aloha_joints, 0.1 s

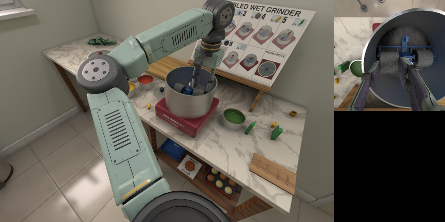R joints -48 106 75 92 73 104 156, 738 -3 993, 0 0 -100, 41 91 0, 45. Torso joints 618. Base. Camera 234 19 1348, 67 17 -73, 24 -97 0
[-0.837, 1.845, 1.311, 1.604, 1.277, 1.813, 2.726, 0.37, 0.618, 0.000, 0.000, 0.000]

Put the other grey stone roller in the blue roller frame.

[-0.843, 1.821, 1.330, 1.638, 1.297, 1.788, 2.710, 0.29, 0.618, 0.000, 0.000, 0.000]
